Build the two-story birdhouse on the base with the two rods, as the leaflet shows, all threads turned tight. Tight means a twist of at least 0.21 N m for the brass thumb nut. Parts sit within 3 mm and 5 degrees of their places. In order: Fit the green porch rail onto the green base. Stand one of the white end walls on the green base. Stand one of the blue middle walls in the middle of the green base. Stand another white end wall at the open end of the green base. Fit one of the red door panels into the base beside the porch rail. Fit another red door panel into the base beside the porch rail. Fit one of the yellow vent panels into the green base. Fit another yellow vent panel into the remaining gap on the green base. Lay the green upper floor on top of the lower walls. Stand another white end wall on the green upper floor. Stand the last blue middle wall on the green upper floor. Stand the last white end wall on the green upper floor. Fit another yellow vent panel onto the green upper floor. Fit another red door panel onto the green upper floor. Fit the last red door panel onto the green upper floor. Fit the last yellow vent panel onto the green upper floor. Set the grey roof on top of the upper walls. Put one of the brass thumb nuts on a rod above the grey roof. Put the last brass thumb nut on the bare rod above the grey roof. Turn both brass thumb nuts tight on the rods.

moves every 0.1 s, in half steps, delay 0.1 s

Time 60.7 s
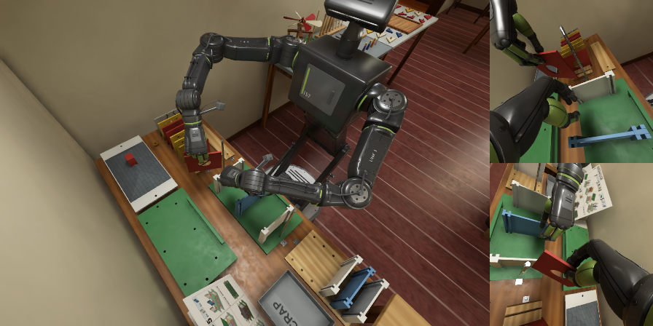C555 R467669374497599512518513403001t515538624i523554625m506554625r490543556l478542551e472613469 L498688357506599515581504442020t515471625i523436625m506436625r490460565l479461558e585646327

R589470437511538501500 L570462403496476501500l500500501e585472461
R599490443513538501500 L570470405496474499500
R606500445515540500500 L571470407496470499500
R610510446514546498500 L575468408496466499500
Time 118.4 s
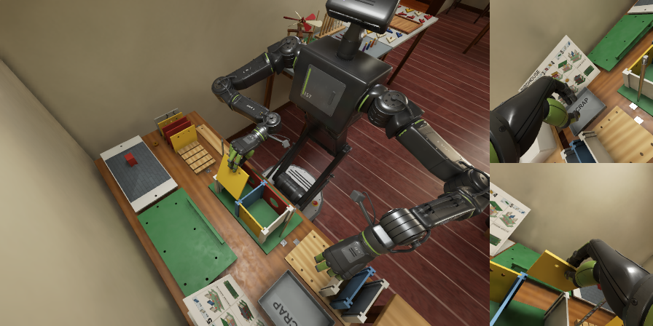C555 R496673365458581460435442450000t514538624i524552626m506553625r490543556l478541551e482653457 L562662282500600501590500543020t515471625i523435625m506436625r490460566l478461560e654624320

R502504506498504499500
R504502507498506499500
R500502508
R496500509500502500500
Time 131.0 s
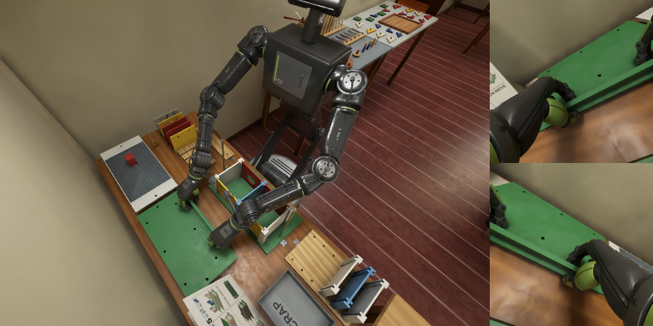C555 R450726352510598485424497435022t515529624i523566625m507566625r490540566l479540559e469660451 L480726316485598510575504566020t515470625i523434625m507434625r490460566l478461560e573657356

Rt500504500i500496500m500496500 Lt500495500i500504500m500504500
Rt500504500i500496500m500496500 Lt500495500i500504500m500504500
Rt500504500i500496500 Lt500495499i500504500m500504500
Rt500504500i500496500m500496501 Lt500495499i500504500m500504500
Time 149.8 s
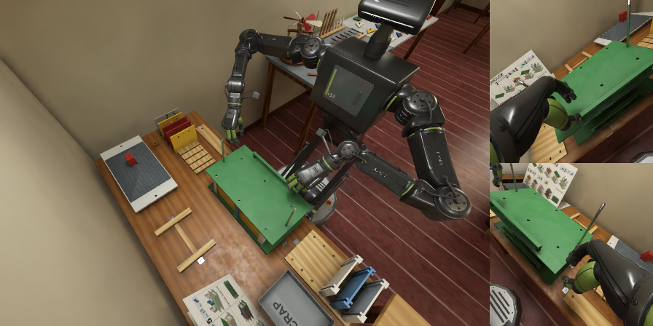C555 R499688417528595485454500411029t515524624i524569625m506569625r490540566l479539559e510632521 L553679354482598510586511550031t515476624i524431625m506430626r490460566l478461560e646640317

hold
hold
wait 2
R504498499
R505498497 L504500499
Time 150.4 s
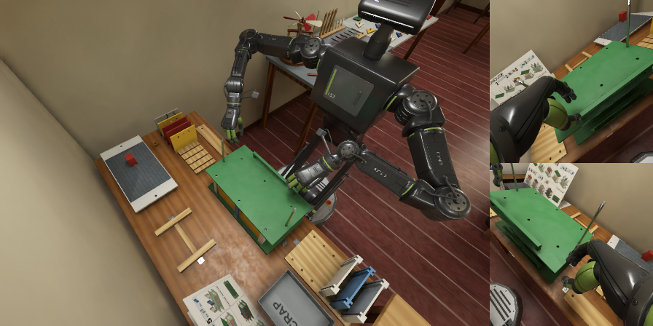C555 R499688417529595486454501411029t515524624i524569625m506569625r490540566l479539559e510632520 L553679354482598510586511550031t515476624i524431625m506430626r490460566l478461560e646640317

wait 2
L502498499
hold
B501500500
B508496502
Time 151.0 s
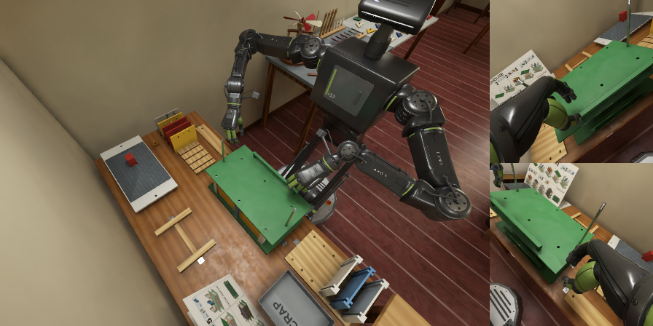C555 R499688417529595486454501411029t515524624i524569625m506569625r490540566l479539559e510632520 L553680354482598510586511550031t515476624i524431625m506430626r490460566l478461560e646640317

B520488506
B533481510
B542476513
B547474514
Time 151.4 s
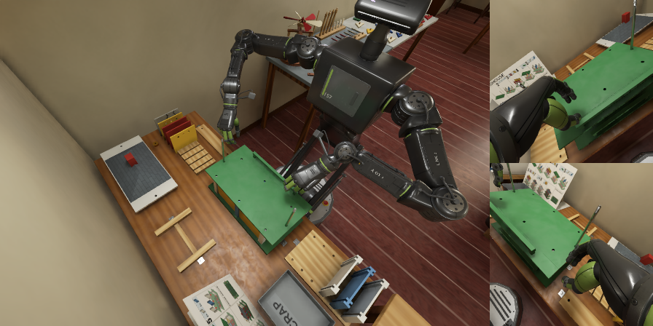C555 R495687414528595486455501411029t515524624i524569625m506569625r490540566l479539559e500632517 L550679352481598509585512551031t515476624i524431625m506430626r490460566l478461560e640640315

R498500499500500500500 B545475513
B537480511
B524486508
B511494504
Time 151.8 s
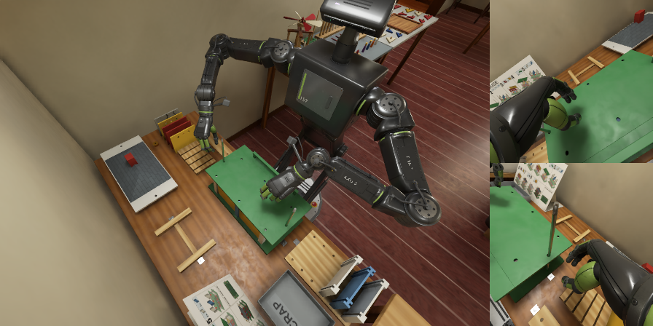C555 R471689404530595488459501409029t515525624i524569625m506569625r490540566l479539559e476632507 L528680344482598509583510555031t515476624i524431625m506430626r490460566l478461560e623640312

R514492505
hold
hold
hold
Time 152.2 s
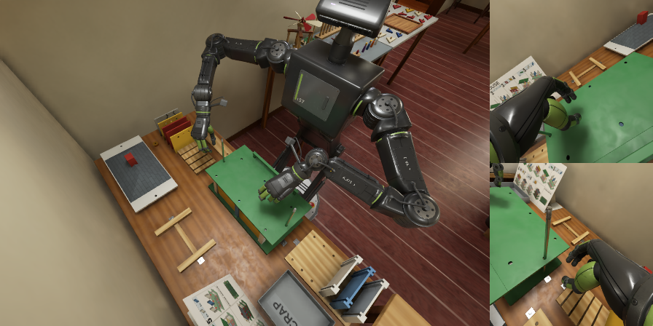C555 R469688402529595488460500408029t515524624i524569625m506569625r490540566l479539559e473631507 L527679343481598508582511556031t515476624i524431625m506430626r490460566l478461560e622640311

hold
hold
hold
hold
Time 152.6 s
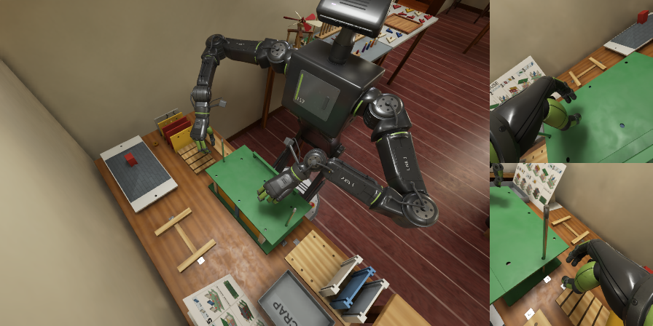C555 R468689402530595488460501408029t515524624i524569625m506569625r490540566l479539559e473632506 L525680342482598509583511555031t515476624i524431625m506430626r490460566l478461560e621640311

hold
R495498505501496502500t500504500i500497500m500496500 L503498487500506500500t500495500i500504500m500506499
R483500513501488504500i500496500 L501496471499514498500
R468500527502480506500m500496500 L499494440497522495500i500504500m500504500
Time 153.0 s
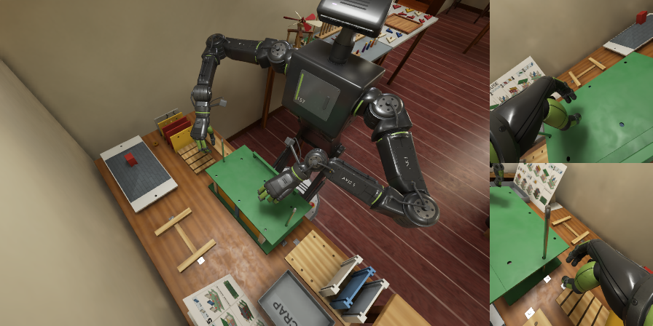C555 R468688403529595488461501408028t515525624i524568625m506568625r490540566l479539559e473632506 L526680342482598509583511554029t515475624i524431625m506431626r490460566l478461560e622639311

R455500541503472510500t500503500i500496500m500497500 L498490414497528495500t500494498i500503499m500503499l501500499
R445502552503464512500i499500500m500499500 L500488399497530495500t499500500i500499500m499500500l501500500
R440502555504458514500t500510497i499496499m500495498r500500498l500500498 L505490393495530497500t500494499i500503500m500503499r500500499l500500499
R441502557502452516500t500502500i500499500m500499500r499500500l500499500 L513494399493528498500t501489497i499505499m500505498r500500497l500500498
